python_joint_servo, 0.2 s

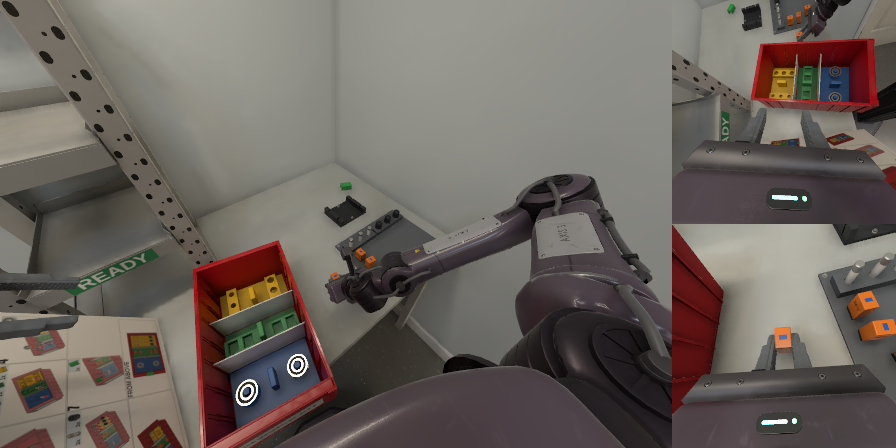R joints 84 61 -128 126 -10 -53 -67, 456 -184 39, 67 7 -74, 9 -100 -1, 20. L joints 98 88 -72 119 -77 36 -136, 423 258 337, 22 -60 -77, -97 -7 -23, 50. Torso joints 787. Base. Head -24 45. Camera 128 -33 644, 64 -29 -71, -41 -91 0
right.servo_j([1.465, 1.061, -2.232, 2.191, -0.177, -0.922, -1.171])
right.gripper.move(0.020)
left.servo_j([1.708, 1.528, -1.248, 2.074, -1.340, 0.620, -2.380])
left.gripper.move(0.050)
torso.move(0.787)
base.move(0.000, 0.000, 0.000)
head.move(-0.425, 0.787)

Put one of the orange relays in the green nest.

right.servo_j([1.402, 1.062, -2.265, 2.164, 0.045, -0.929, -1.369])
right.gripper.move(0.000)
left.servo_j([1.704, 1.529, -1.252, 2.075, -1.335, 0.617, -2.382])
torso.move(0.788)
head.move(-0.422, 0.786)
